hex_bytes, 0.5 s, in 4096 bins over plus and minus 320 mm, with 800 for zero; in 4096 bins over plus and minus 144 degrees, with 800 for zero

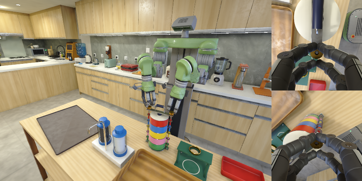R 84 356 679, 12 99 -6, -33 10 94, 0, tips 18 -7 146, 18 6 146, -18 6 146, -18 -7 145. L 208 356 612, -13 99 7, 47 0 88, 0, tips 19 7 146, 18 -6 147, -18 -7 146, -18 6 147. Base. Camera 642, 0 37 93, 100 -1 0

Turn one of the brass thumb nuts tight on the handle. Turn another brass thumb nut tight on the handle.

7FF7FE7FD804800633FF18008008008008008008008008008008008007FF7FE7FE8027FF635FFF800800800800800800800800800800800800800800800
